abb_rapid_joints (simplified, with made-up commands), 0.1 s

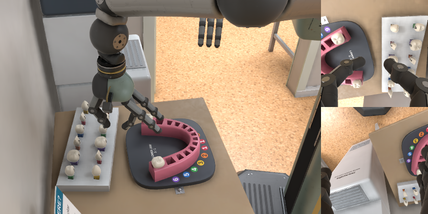R joints 118 12 -99 128 -70 20 118, 336 -1 271, 0 0 -100, 0 100 0, 126, tips 0 -75 145, 23 74 147, 0 74 147, -23 74 147. L joints 116 51 -127 96 -72 14 -47, 542 365 197, 0 0 -100, 100 2 0, 26, tips 0 23 145, 23 -102 129, 0 -21 147, -23 -102 129. Torso joints 783. Camera 364 1017 790, 9 -77 -63, -99 -12 2
T_ROB_R: MoveAbsJ [118.3,11.9,-98.9,128.4,-70.2,19.7,117.8], v10, fine, tool0;
T_ROB_R: g_MoveTo 126.1;
T_ROB_R: Set_thumb [0.0,-75.3,145.1];
T_ROB_R: Set_index [23.0,73.6,146.7];
T_ROB_R: Set_middle [0.0,73.6,146.7];
T_ROB_R: Set_ring [-23.0,73.6,146.7];
T_ROB_L: MoveAbsJ [116.0,51.1,-127.1,96.2,-71.7,13.9,-47.0], v10, fine, tool0;
T_ROB_L: g_MoveTo 26.4;
T_ROB_L: Set_thumb [0.0,23.1,144.7];
T_ROB_L: Set_index [23.0,-102.4,129.3];
T_ROB_L: Set_middle [0.0,-21.1,146.7];
T_ROB_L: Set_ring [-23.0,-102.4,129.3];
Set_torso [782.8];

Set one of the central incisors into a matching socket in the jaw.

T_ROB_L: MoveAbsJ [113.3,49.6,-127.0,93.9,-69.6,13.3,-47.2], v150, fine, tool0;
T_ROB_L: g_MoveTo 26.7;
T_ROB_L: Set_thumb [0.0,23.6,144.7];
T_ROB_L: Set_index [23.0,-103.1,129.0];
T_ROB_L: Set_middle [0.0,-21.4,146.8];
T_ROB_L: Set_ring [-23.0,-103.1,129.0];
